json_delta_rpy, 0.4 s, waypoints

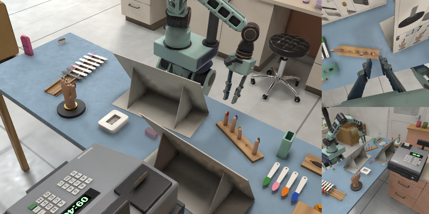R 244 437 154, 23 0 -97, -4 -100 -1, 28. Base. Camera 1279 861 998, -61 -46 -65, -62 78 2

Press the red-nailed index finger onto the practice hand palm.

{"arm": {"position": {"x": 12.5, "y": 16.1, "z": -22.5}, "rotation": {"roll": 0.0, "pitch": 8.3, "yaw": -19.7}}, "base": {"forward": 0.0, "left": 0.1, "turn_left": 0.0}}
